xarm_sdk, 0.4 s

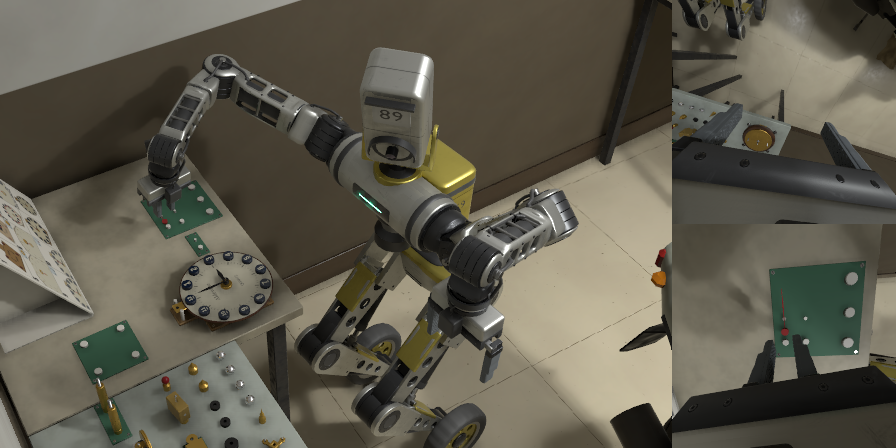R 409 -377 62, 1 -24 -97, -100 -5 0, 25. L 325 466 334, 0 0 -100, 0 100 0, 110. Base. Camera 1021 1009 1469, -45 -55 -70, -78 62 1
right.set_servo_cartesian([409.2, -377.2, 62.5, 179.9, -13.7, -87.2])
right.set_gripper_position(192)
left.set_servo_cartesian([324.9, 465.9, 334.2, -180.0, 0.1, -179.9])
left.set_gripper_position(850)
base.move(0.0, 0.0, 0.0)

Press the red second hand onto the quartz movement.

right.set_servo_cartesian([407.9, -386.6, 41.4, 180.0, -14.8, -95.7])
left.set_servo_cartesian([324.9, 466.0, 334.1, -180.0, 0.1, -179.9])
